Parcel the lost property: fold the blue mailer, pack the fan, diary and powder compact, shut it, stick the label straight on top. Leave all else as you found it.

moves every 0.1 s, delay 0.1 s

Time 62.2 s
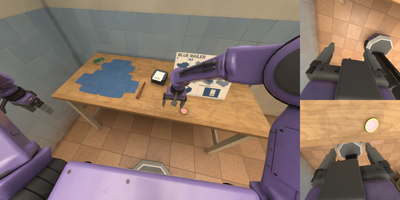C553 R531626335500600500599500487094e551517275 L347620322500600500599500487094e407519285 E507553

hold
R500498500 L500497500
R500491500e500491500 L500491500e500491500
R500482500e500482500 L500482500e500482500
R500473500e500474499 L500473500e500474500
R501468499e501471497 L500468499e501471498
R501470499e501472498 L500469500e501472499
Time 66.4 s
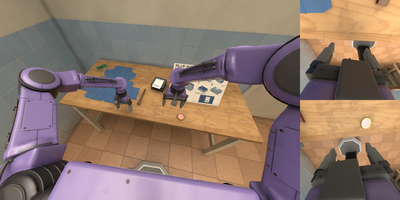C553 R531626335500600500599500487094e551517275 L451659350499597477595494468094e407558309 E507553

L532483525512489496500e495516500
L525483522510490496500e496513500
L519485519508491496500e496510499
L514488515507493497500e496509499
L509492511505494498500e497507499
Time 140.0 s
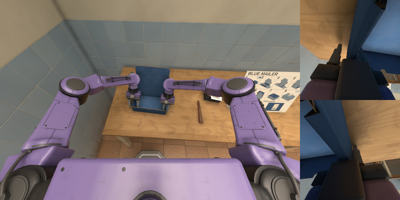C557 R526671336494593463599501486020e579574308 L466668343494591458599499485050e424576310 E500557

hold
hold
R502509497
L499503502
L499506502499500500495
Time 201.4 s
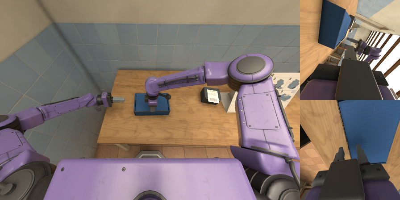C558 R503646330501600498499502600040e572550306 L455639341598516508514402517000e373581274 E500557

R568497507515503498500e552486475 L509499504522521516500
R569499507515503498500e554491471 L508500505521521516500
R569500507515503498500e552495468 L508500505521521515500
R569499507515504498500e552500464 L508500505521521515500
R569499507515504498500e551507461 L508500506522521515500
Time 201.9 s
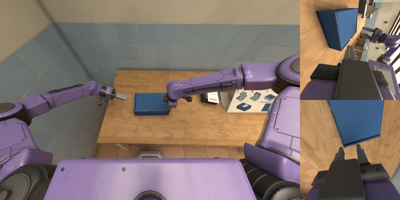C558 R531644333503598520503479598040e594544294 L459639342591539487535409477000e379577283 E500557

R568499507515504498500e552512456 L507500506522521516500
R568499507515503498500e551518450 L506500506522521516500
R569499507515503498500e550526443 L506500507521521516500
R569499507515504498500e547534436 L506500507521521515500
R570499507515504498500e542548429 L506500508522521515500
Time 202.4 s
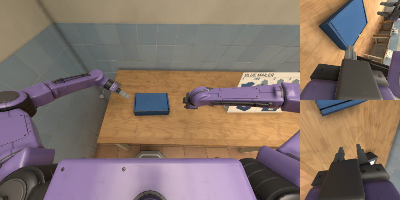C558 R560643336506591541507458591040e617549274 L462639345573564477540432438000e385570290 E500557

R569499506515504498500e535566418 L506500508522520515500e513487511
R567499506515503498500e522585412 L506499509522520515500
R565499506515504498500e505590414 L506499509521520515500
R567502506516504497500 L506497510521520515500
R568506506517505497500 L505498510521520515500
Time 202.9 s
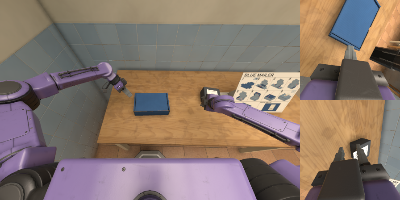C557 R589643339510580560511440579040e630578239 L464639349550585482528465410000e390564295 E500557

R559522504520506497500e478549447 L505498511521520515500
R545535501522506497500e472550457 L505498511521520515500
R525534499517504497500e476541471 L504498508515515511500
R511520499510502498500
hold
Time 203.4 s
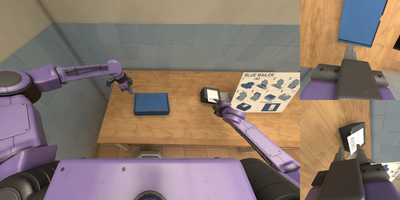C557 R611652340517560578513420559040e621601218 L467638353527596499503498400000e396557298 E500557

hold
hold
hold
hold
hold
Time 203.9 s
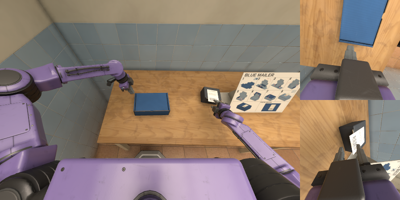C557 R612653340518557580513418556040e620603216 L467638354526597500501500400000e397556298 E500557

R501501500 L500500499
hold
hold
hold
R501501504
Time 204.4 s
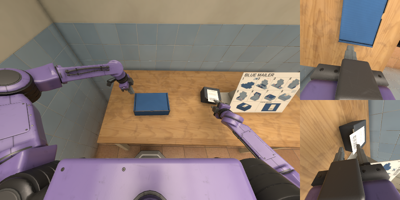C557 R612653340518557580513418556040e620603216 L467638353526597500502500400000e396556298 E500557

R502502510
R504503516
R504503520
R504502517
R503501512
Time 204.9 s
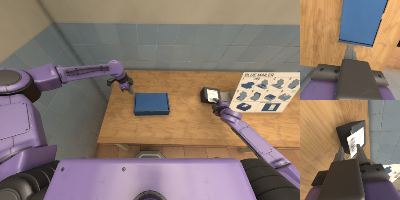C557 R614655346518557580513418556040e621603221 L467638353526597500502500400000e396556298 E500557

hold
R500500502
hold
hold
hold
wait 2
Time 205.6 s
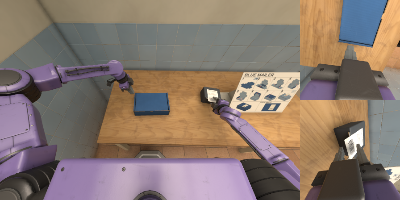C557 R614655348518557580513418556040e622603224 L467638353526597500502500400000e396556298 E500557

R499499500
hold
hold
R499500500
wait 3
Re505490504
Re509483507
R501500502500499500460
R501500505 L501500499500499500500
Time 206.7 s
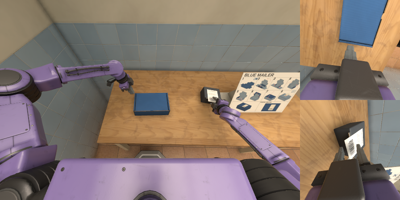C557 R614655348518557580513418556040e623601226 L467638353526597500502500400000e396557298 E500557

R502498507500498500500 L501500498
R502492508
R502495509 L500501501500499500500
R502489510
R503476514
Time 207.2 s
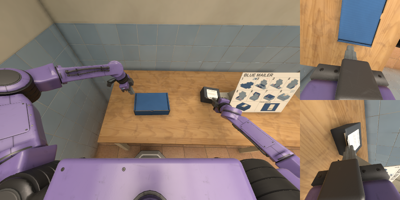C557 R615652351517556581512417555000e626597229 L467638353526597501503500400000e397556299 E500557

R502463513e508479511
R496454510e507480509 L500499498
R485449509e506481510
R469455507500498500500e506477514 L501500500
R450472502500497500500
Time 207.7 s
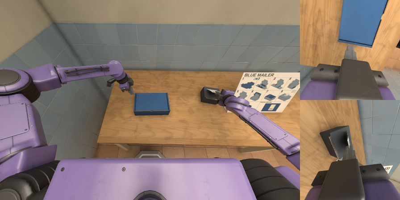C557 R614636355517557580512418556000e628589233 L467638353526597501503500400000e396556298 E500557

R436487498500496500500
R431496494500496499500e503429552
R432499495500495499500e492418565
R430502498500495500500
R428502503500495501500
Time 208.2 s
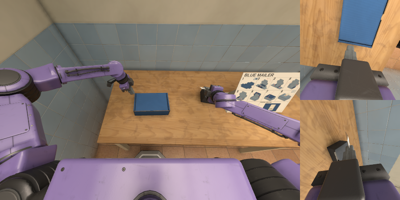C557 R589629355513557581508418556000e630567249 L467638353526597501503500400000e396556298 E500557

R426502504499495501500
R426502502499494501500
R425501498500494501500
R425500493500495501500
R427500489500495500500
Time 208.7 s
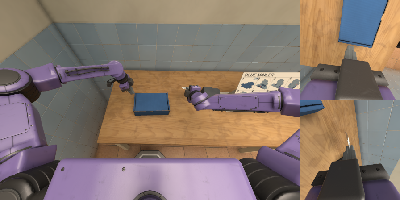C558 R557630355507557582504418557000e614550278 L467638353526597501503500400000e396556297 E500557

R429501485500495500500e454499542
R431501484500494500500e453502537
R431501485500495500500e451504534
R431501488500495500500e445505531
R430503490500496500500e442508528
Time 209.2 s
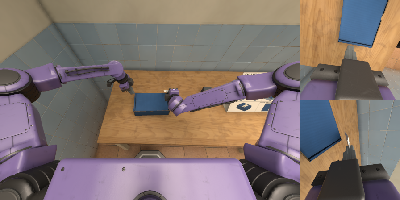C557 R527630350501557582500418557000e594549297 L467638353526597501503500400000e396556298 E500557

R430504491e439510524
R443505493
R465503495500499501500
hold
hold
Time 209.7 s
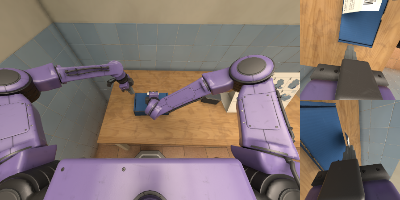C558 R500632346498557582498418557000e571553307 L467638353526597501503500400000e397556297 E500557

hold
hold
hold
hold
L499500501
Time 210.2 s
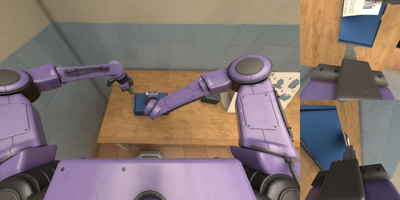C557 R500632346497557582498418557000e570553307 L467638353526597501503500400000e396556297 E500557

hold
hold
hold
R500509497500501500500 L510503501500500503500
R501518493 L521506502500501505500
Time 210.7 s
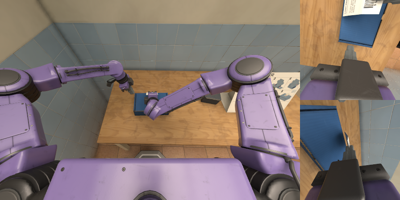C557 R500632346497557582498418557000e570553307 L467638353526597501503500400000e396556297 E500557

R502525485500501499500 L531508503500501507500
R503524479e491517505 L533509504500501507500
R501523478 L533509504500500507500
R500522481 L532508504500500507500e539503515
R500521487 L532508504501500507500e539505513
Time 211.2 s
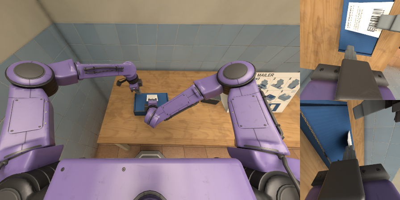C558 R500642340499557582499418557000e566559308 L479642355516599500502500400000e409555304 E500557

R500520491 L532508504501501507500
R500518494 L532508504501501507500
R500516495 L532510504500501507500
R500511497 L530515502500500507500
L526522500500500507500
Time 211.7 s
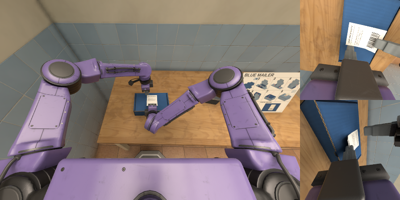C558 R500650336499557582498418557000e563565309 L493646356506600500501500400000e427557309 E500557

L519524498
L511520499
L504514499501500501500
L501508500
L500504500
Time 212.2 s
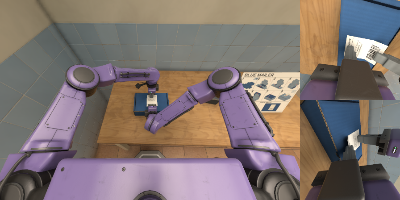C558 R500651336499557582498418557000e563566310 L500654356500600500501500400000e439563310 E500557

hold
hold
R500498499500500500512
R500497497
R500495489
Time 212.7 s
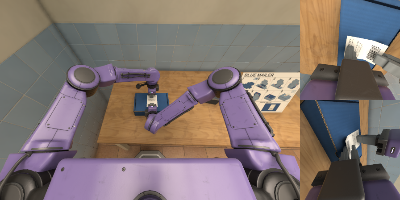C557 R500650336499557582498418557012e563565310 L500654356500600501501501400000e440563310 E500557

R501493480
R501497469
R501505464e490512501
R500521468e487523502
R500534479e487530501
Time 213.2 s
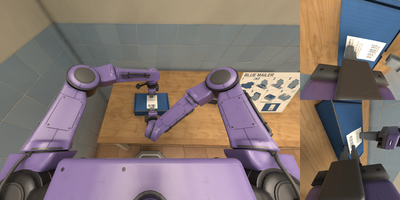C557 R500650325498557582499418557012e561566310 L500654356500600501501501400000e440563310 E500557

R500540495
R501537506 L500502498
R500525508 L500502488e493498500
L500503475
R500503501 L500503462
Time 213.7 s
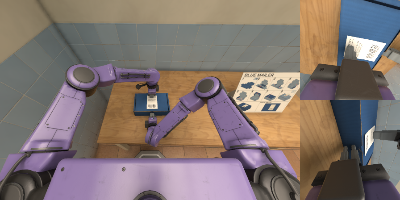C558 R500664324499557582499418557012e556577310 L500654355500600501501501400000e439563310 E500557

L501503454
L501504452
L501503456e493485497
L500498472498500500500
L500493493
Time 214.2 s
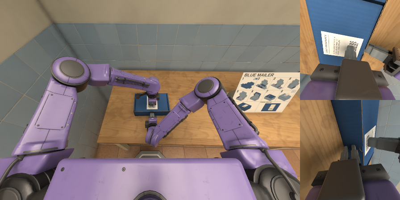C557 R500664324499557582499418557012e555577310 L500655337500600502501502400000e435555309 E500557

L505489524
L510490547
L515495561e526529504
L515501562e533536503
L510507542e524530501
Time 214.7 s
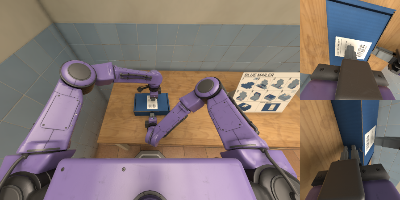C557 R500664324499557582499418557012e556577310 L504652350500600500501500400000e439558309 E500557

L505510517
L501509488
L500505470
L500503456
L501504452e488481499
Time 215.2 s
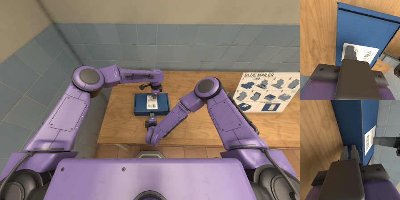C557 R500664324499557582499418557012e556577310 L505654352500600501501501400000e443564310 E500557

L501504452e490482498
L501503457e493486498
L500498472
L498493493
L488489524
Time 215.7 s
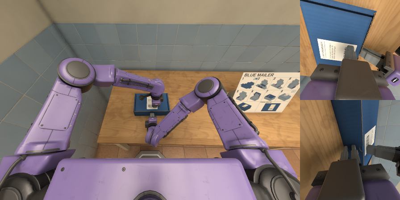C557 R500664324499557582499418557012e556577310 L506654335500600501501501400000e439556309 E500557

L477489547
L468495561e487518504
L467502561e492523504
L477508541e496521503
L488510516
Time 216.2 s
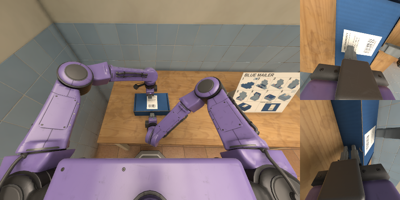C557 R500664324499557582499418557012e556577310 L496652355500600500501500400000e435560310 E500557

R500500500 L498508488
L501505469
L501504456
L501504452e489483497
L501504452e490486497
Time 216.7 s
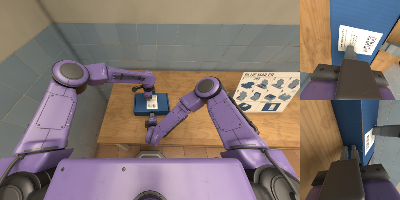C557 R500664324499557582499418557012e556577310 L494654348500600501501501400000e433558309 E500557

L501503455
R500500500 L499499467
R501499497 L497492482
R507496492 L489478496
R513493487 L482467503
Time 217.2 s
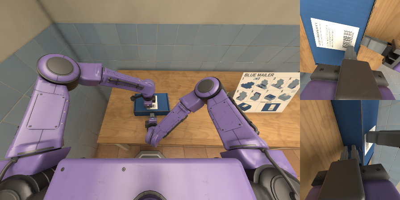C557 R501664323499557582499418557012e556577310 L494653334500600501502501400000e429552308 E500557

R513493489 L483471504
hold
hold
hold
L500500501
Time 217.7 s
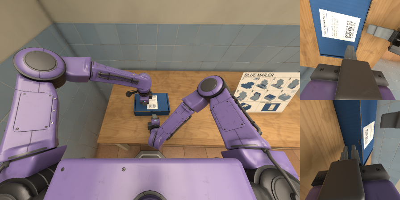C557 R504662320499557582499418557012e558576310 L489645335500600500501500400000e423546305 E500557

hold
hold
hold
hold
hold
R515487499490496499540e526472500 L486495500500500498540e481500496
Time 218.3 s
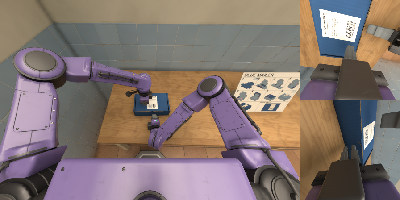C557 R504662320499557582499418557012e558576310 L489645335500600500501500400000e423546305 E500557

R530475499481492499540 L472490499500500496540e464497490
R543464500475490498540 L460485499500500495540e451495484
R547464502476489498500 L458485498500500494531e451496481
R549468508479491498500 L458485499500500494500e452498478
R551474515483492498500 L458486500500500494500e453501476
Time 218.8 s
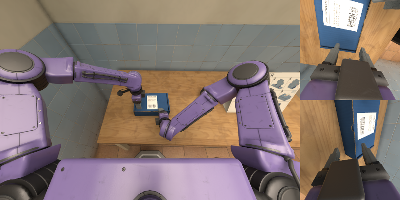C558 R517653320493575566490434574070e578554305 L478641334505600500501500400070e410545301 E500557

R552479520485494498500 L458486500500500495500e455503473
R553480523487495498500 L458486500500500495500
R553480524487496498500 L458486499500500495500
R553480524487496498500 L458485499500500495500
R554480525488496498500e505467466 L457485500499500495500
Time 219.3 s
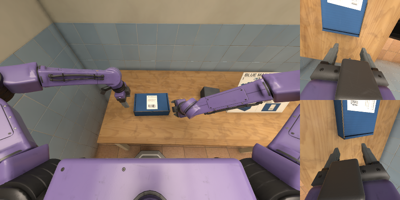C558 R539643328490588546480453586070e601536284 L459635334514599501501501400070e389546289 E500557

R551480525489496498500e505478473 L460487500499500495500
R536486518493497498500e506490483 L472491500
R519493510e503497492
Re500499498 L497499500500500500500
R502499501
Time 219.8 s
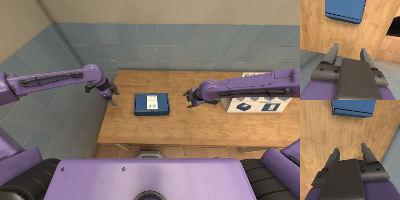C557 R557636336490594533474466590070e604527273 L445630334521598500501500400070e378549278 E500557

hold
hold
hold
hold
hold
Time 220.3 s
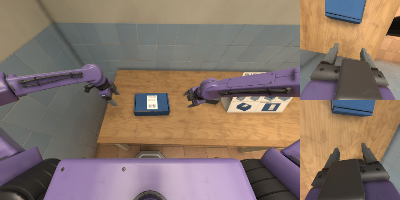C557 R558636336491594533474466590070e604527273 L445630334521598500501500400070e378549277 E500557

hold
hold
hold
hold
hold
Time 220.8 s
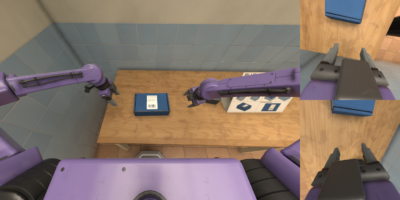C557 R558636336491594533474466590070e604527273 L445630334521598500501500400070e378549277 E500557

hold
hold
hold
hold
hold
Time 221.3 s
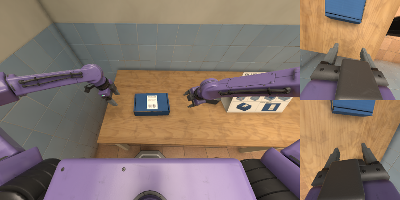C557 R558636336491594533474466590070e604527273 L445630334521598500501500400070e378549277 E500557

done
